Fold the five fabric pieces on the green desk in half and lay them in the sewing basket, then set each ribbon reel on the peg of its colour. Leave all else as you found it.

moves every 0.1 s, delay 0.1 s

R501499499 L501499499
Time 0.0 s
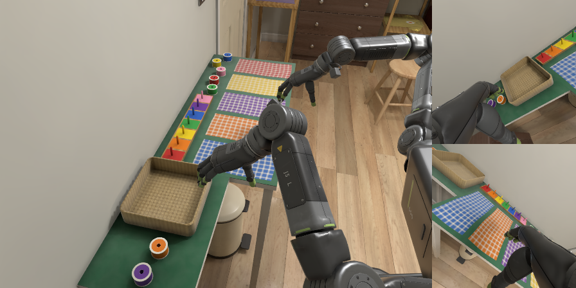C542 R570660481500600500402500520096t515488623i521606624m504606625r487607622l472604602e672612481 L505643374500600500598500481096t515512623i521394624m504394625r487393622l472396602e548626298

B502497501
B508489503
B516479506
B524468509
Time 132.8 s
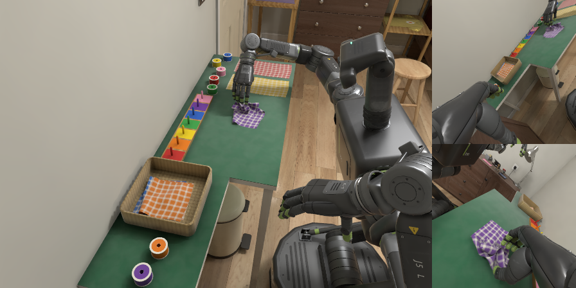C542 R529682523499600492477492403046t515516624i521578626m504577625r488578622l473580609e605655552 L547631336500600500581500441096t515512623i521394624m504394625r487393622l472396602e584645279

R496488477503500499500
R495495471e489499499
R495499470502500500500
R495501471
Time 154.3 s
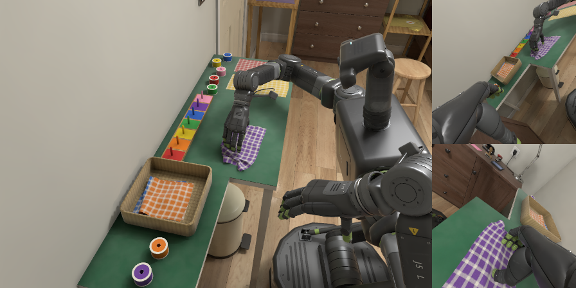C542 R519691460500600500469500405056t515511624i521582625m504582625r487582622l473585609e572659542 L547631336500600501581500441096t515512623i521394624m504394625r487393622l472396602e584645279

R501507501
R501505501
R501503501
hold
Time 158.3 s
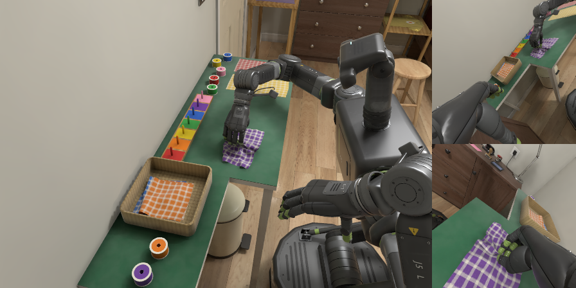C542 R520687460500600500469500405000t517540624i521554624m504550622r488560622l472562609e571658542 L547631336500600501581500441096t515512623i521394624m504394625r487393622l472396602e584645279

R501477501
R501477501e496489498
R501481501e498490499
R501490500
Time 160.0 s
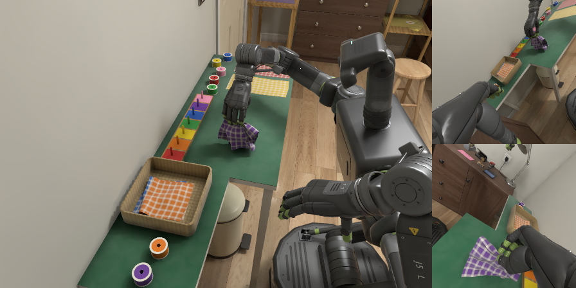C542 R519662458500600500463500407000t517539624i521554624m504550621r488560622l472562609e565647537 L547631336500600500581500441096t515512623i521394624m504394625r487393622l472396602e585645279

R496476484500507500500e487483489
R496485483500511500500e490484490
R496492480500515500500
R496495478500516501500
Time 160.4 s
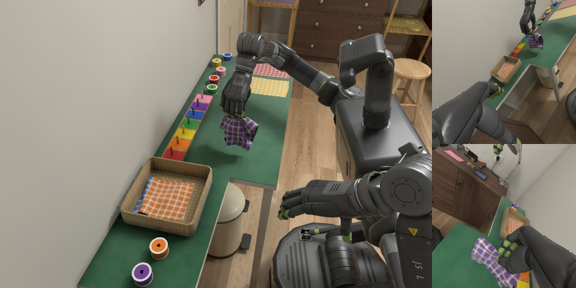C542 R517653452500600500453500412000t517539624i521554624m504550621r488560622l472562609e560640533 L547631336500600501581500441096t515512623i521394624m504394625r487393622l472396602e584645279

R495498474500516501500
R493500472499516500500
R493500471499516500500
R493500472500516500500
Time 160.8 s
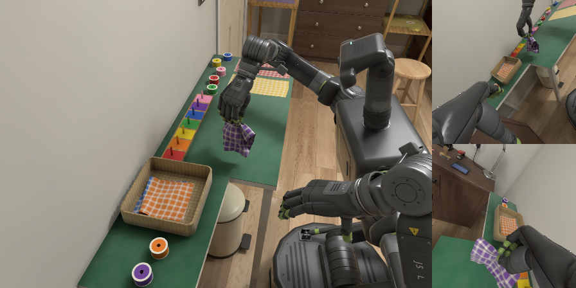C542 R514653441501600500435500424000t517539624i521554624m504550621r488560622l472562609e554635526 L547631336500600500581500441096t515512623i521394624m504394625r487393622l472396602e584645279

R493499472500516501500
R493499472500516501500
R494500471500516501500e485482472
R494500471500516500500e486481470
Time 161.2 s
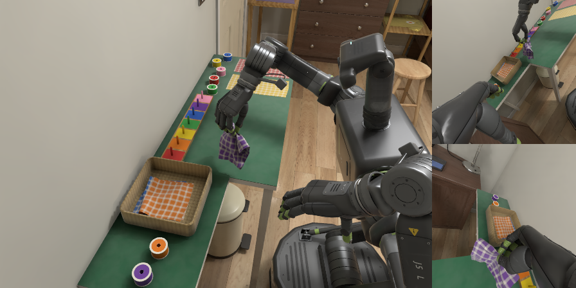C542 R511653429500600500420500440000t517539624i521554624m504550621r488560622l472562609e547629516 L547631336500600500581500441096t515512623i521394624m504394625r487393622l472396602e584645279

R493499472500516500500
R493499471500516500500
R493500471500516501500
R494500471500516501500
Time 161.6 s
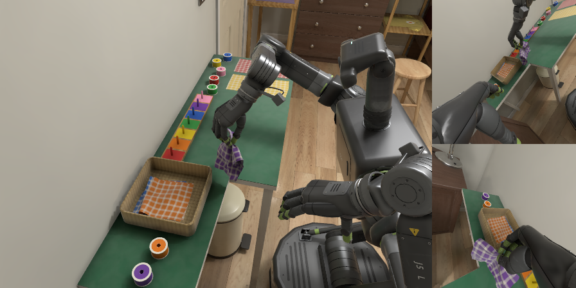C542 R508653418500600500409501459000t517539624i521554624m504550621r488560622l472562609e542623502 L547631336500600501581500441096t515512623i521394624m504394625r487393622l472396602e585645279

R494500472500516501500
R493499472499516500500
R493499472499516500500e495487460
R493499472500515500500
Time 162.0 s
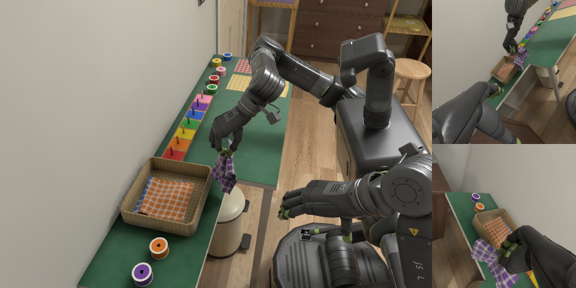C542 R505654406500600500402500481000t517539624i521554624m504550621r488560622l472562609e539618487 L547631336500600500581500441096t515512623i521394624m504394625r487393622l472396602e584645279

R494500474500514501500
R495500477500513501500t502503500
R496500482500511501500
R498499486500508501500
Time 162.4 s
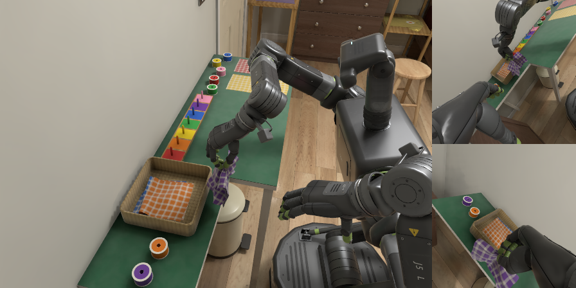C542 R502654395500600500400500500000t517539624i521554624m504550621r488560622l472562609e538615473 L547631335500600501581500441096t515512623i521394624m504394625r487393622l472396602e584645279

R499498493
hold
hold
hold
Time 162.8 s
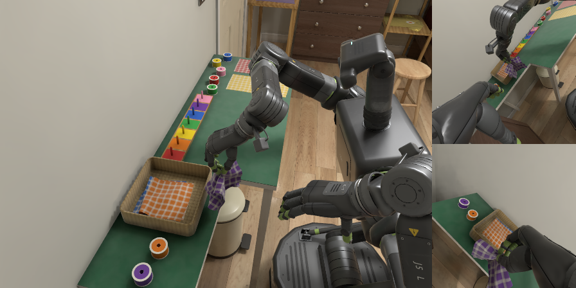C542 R501654393499600500400499505000t517539625i521554624m504550621r488560622l472562609e539615470 L547631336500600501581500441096t515512623i521394624m504394625r487393622l472396602e584645279

hold
hold
hold
hold
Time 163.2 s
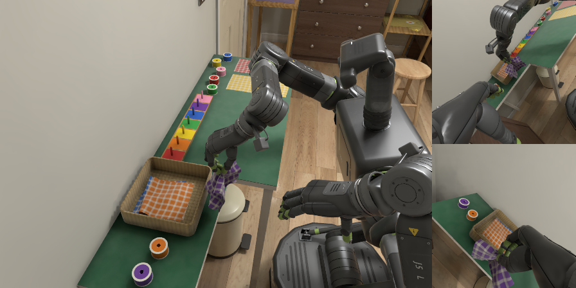C542 R501654393499600500400499505000t517539625i521554624m504550621r488560622l472562609e539615470 L547631336500600501581500441096t515512623i521394624m504394625r487393622l472396602e584645279

R501499501500501500500
hold
hold
hold
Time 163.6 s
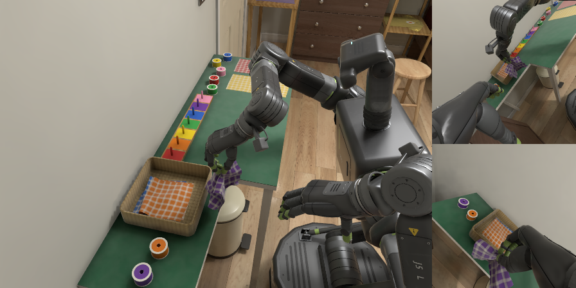C542 R501654393499600500400499506000t517539625i521554624m504550621r488560622l472562609e539615470 L547631336500600501581500441096t515512623i521394624m504394625r487393622l472396602e584645279

hold
hold
hold
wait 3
R500500501500497500500
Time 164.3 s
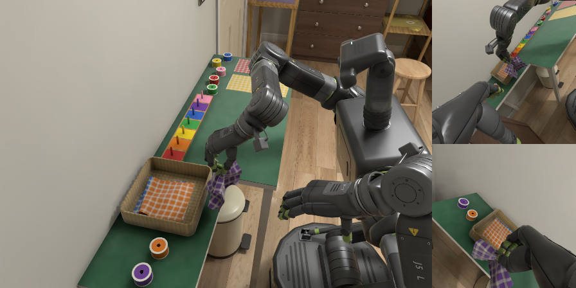C542 R501654393499600500400499506000t517539625i521554624m504550621r488560622l472562609e539615470 L547631336500600501581500441096t515512623i521394624m504394625r487393622l472396602e584645279

R498501501500494500500
R495501502500492500500
R493502503499490500500
R491503503499488500500
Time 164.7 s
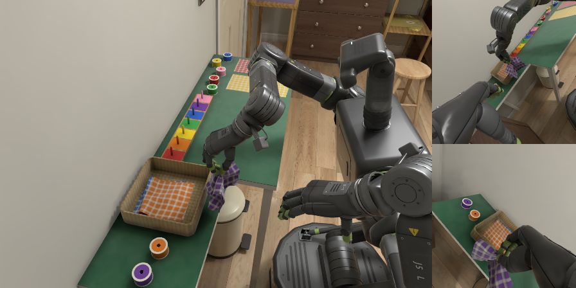C542 R499655393500600500400500496000t517539625i521554624m504550621r488560622l472562609e538617472 L547631336500600501581500441096t515512623i521394624m504394625r487393622l472396602e584645279

R490505503500486500500
R489505503500488500500
R488508503500491500500
R487509503500495501500e498506505
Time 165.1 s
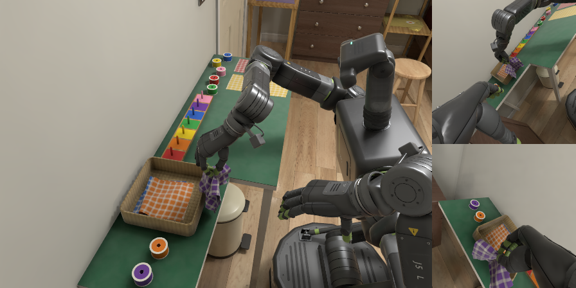C542 R495657394500600500402500480000t517539625i521554624m504550621r488560622l472562609e536621476 L547631336500600501581500441096t515512623i521394624m504394625r487393622l472396602e584645279

R487510504
R488509504500500502500
R488510504
R487509503500500502500
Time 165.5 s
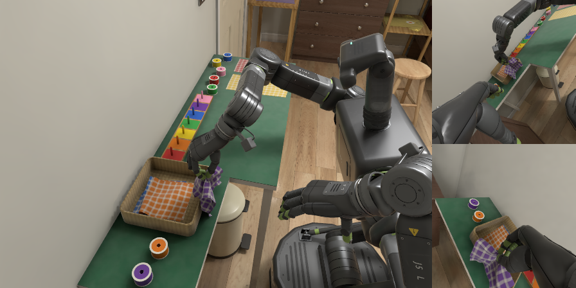C542 R489662395498600500403498478000t517539625i521554624m504550621r488560622l472562609e535623477 L547631336500600501581500441096t515512623i521394624m504394625r487393622l472396602e584645279

R487510504
R488510504
R487509504500500501500
R487508503500500502500
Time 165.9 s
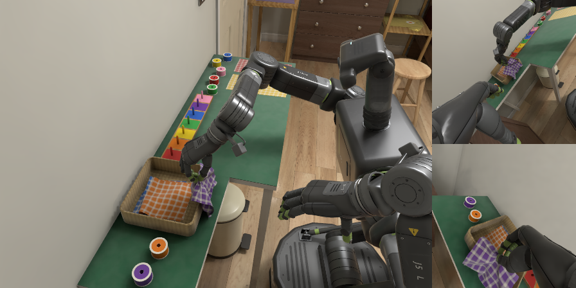C542 R484666396497600501403497478000t517539625i521554624m504550621r488560622l472562609e534627477 L547631336500600501581500441096t515512623i521394624m504394625r487393622l472396602e584645279

R487509503
R487508504500500502500
R486508505
R486508504
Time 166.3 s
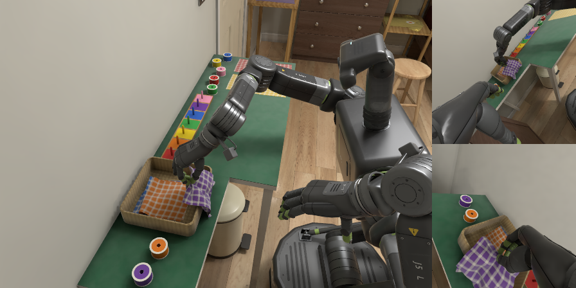C542 R478670397495600501403495478000t517539625i521554624m504550621r488560622l472562609e533630477 L547631336500600501581500441096t515512623i521394624m504394625r487393622l472396602e584645279

R486508504500500501500
R488507504500500502500
R489506504
R491505503
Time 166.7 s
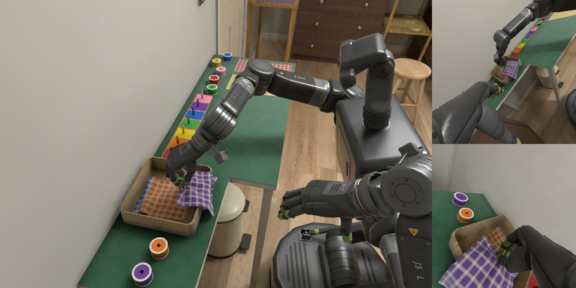C542 R472673398494600501403494478000t517539625i521554624m504550621r488560622l472562609e532632476 L547631336500600501581500441096t515512623i521394624m504394625r487393622l472396602e584645279

R493503502500500501500
hold
hold
hold
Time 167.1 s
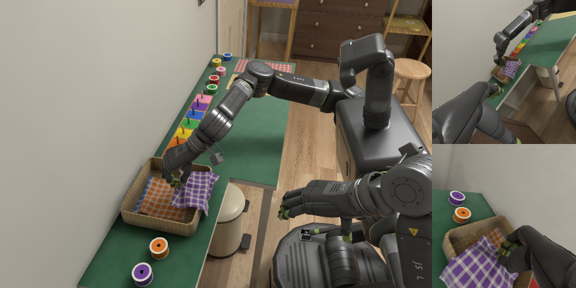C542 R470674398493600501403493477000t517539625i521554624m504550621r488560622l472562609e532633476 L547631336500600501581500441096t515512623i521394624m504394625r487393622l472396602e584645279

hold
hold
hold
R501498502
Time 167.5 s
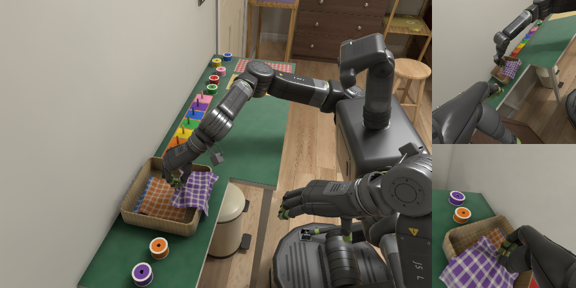C542 R470674398493600501403493478000t517539625i521554624m504550621r488560622l472562609e532633476 L547631336500600501581500441096t515512623i521394624m504394625r487393622l472396602e584645279

hold
hold
hold
R498500501e500497496
R495501502501501500500
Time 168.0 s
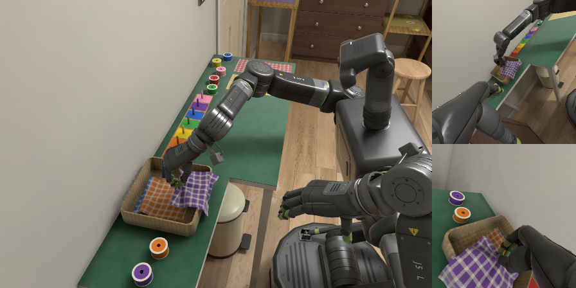C542 R470674399493600501403493478000t517539625i521554624m504550621r488560622l472562609e532633476 L547631336500600501581500441096t515512623i521394624m504394625r487393622l472396602e584645279

R492502503501501501500
R490503503500501501500
R488504504500501502500
R486505504500501502500
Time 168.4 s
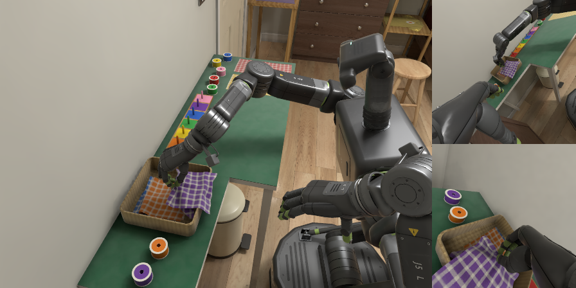C542 R466676399492600502403493479000t517539625i521554624m504550621r488560622l472562609e532634474 L547631336500600501581500441096t515512623i521394624m504394625r487393622l472396602e584645279

R486506504500502502500
R486507504
R487508504500502502500
R488509504500503502500
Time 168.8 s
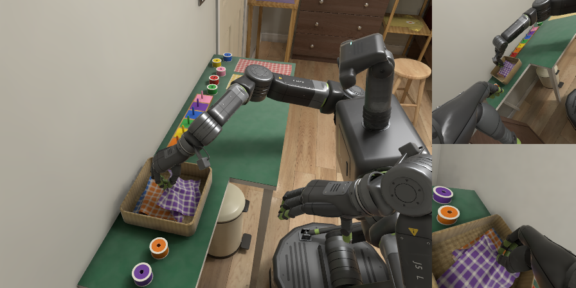C542 R460679401490600502402491481000t517539625i521554624m504550621r488560622l472562609e531637472 L547631336500600501581500441096t515512623i521394624m504394625r487393622l472396602e584645279

R489511503500503501500
R490511503500503501500
R491510503500503501500
R493509503499503501500
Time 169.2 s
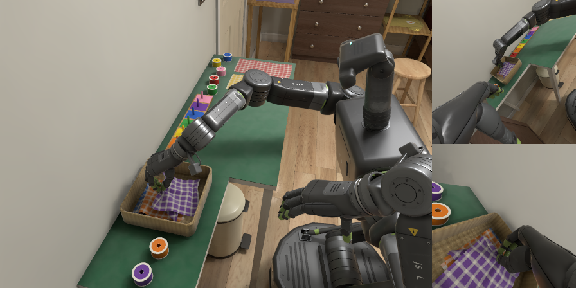C542 R455683402489599503402489485000t517539625i521554624m504550621r488560622l472562609e530640470 L547631336500600501581500441096t515512623i521394624m504394625r487393622l472396602e584645279

R495508503499502501500e498511496
R496506503e498512497
R498503502500501501500e499507497
Re499504497
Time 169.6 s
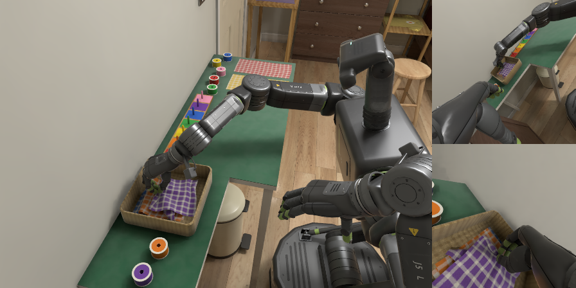C542 R453687402488599502401489487000t517539625i521554624m504550621r488560622l472562609e530643469 L547631336500600501581500441096t515512623i521394624m504394625r487393622l472396602e584645279

hold
hold
hold
R504492500500500499500
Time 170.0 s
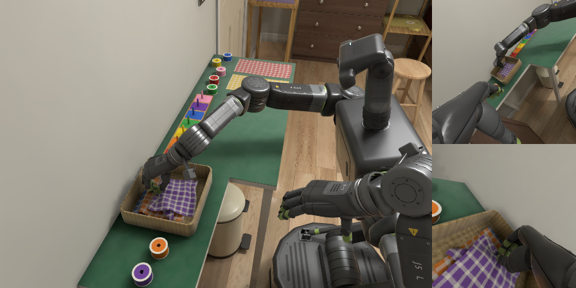C542 R453687402488599503401488488000t517539625i521554624m504550621r488560622l472562609e530644469 L547631336500600501581500441096t515512623i521394624m504394625r487393622l472396602e584645279

R509485500500499499500
R513475499499499498500
R516471499499499497500
R519465498499498497500
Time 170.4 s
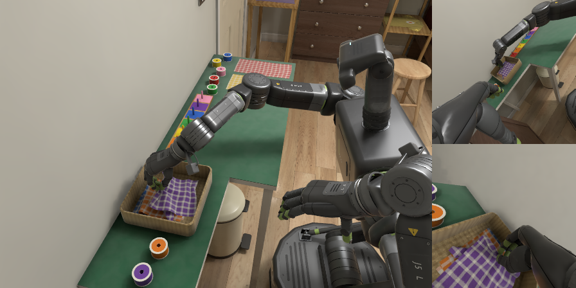C542 R457679402490600502401491487000t517539625i521554624m504550621r488560622l472562609e530640471 L547631336500600501581500441096t515512623i521394624m504394625r487393622l472396602e584645279

R520463499500498497500
R520460500500498496500e506477502
R520460501499497496500e505477501
R519459502499496497500e505478501
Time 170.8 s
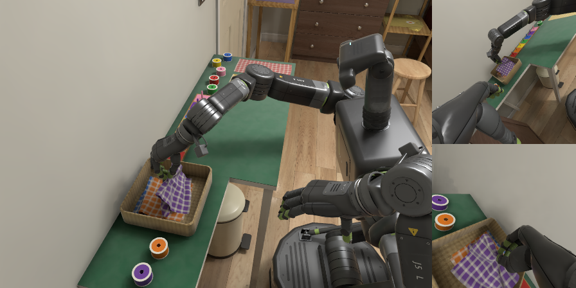C542 R464664401495600501401495484000t517539625i521554624m504550621r488560622l472562609e532631472 L547631336500600501581500441096t515512623i521394624m504394625r487393622l472396602e584645279

R517459503499496497500e506482502
R517458506500496498500e507482504
R518461510500496498500e507482507
R520469515500494498500
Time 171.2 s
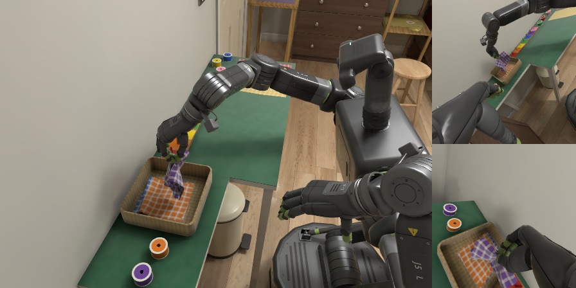C542 R471649403498600500402498478000t517539625i521554624m504550621r488560622l472562609e535624475 L547631336500600501581500441096t515512623i521394624m504394625r487393622l472396602e584645279

R522476520499492498500
R521487525500488498500
R520492527500484499500
R520499530500482500500
